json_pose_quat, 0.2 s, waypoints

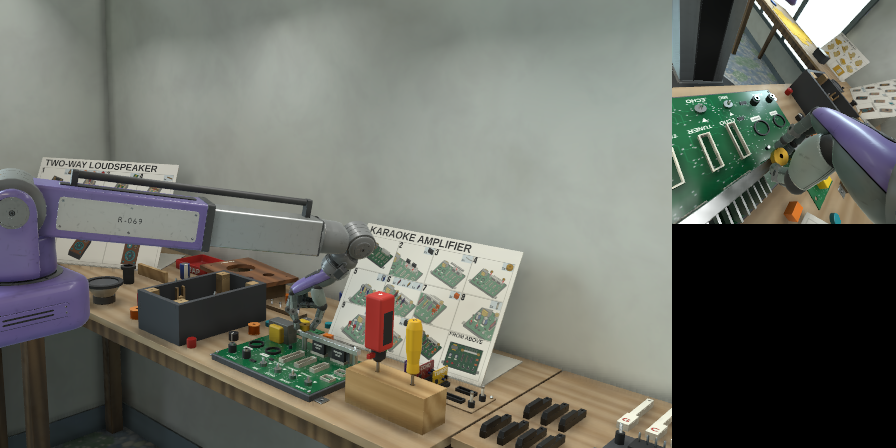R 613 -186 76, 0 0 -100, -48 88 0, 20, tips 15 29 122, 24 64 123, 7 64 123, -8 32 78, -18 32 70. Base. Camera -519 -1331 646, 72 67 -21, 69 -73 3
{"arm": {"position": [0.613, -0.186, 0.076], "rotation": [0.002, 0.247, -0.969, -0.001], "gripper": 0.020, "thumb": [0.015, 0.029, 0.122], "index": [0.024, 0.064, 0.123], "middle": [0.007, 0.064, 0.123], "ring": [-0.008, 0.032, 0.078], "little": [-0.018, 0.032, 0.070]}, "base": [0.000, 0.000, 0.000]}

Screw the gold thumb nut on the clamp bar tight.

{"arm": {"rotation": [0.002, 0.143, -0.990, -0.001], "gripper": 0.004, "thumb": [0.016, 0.039, 0.120], "index": [0.024, 0.061, 0.122], "middle": [0.006, 0.060, 0.121], "ring": [-0.008, 0.031, 0.074], "little": [-0.017, 0.031, 0.067]}}
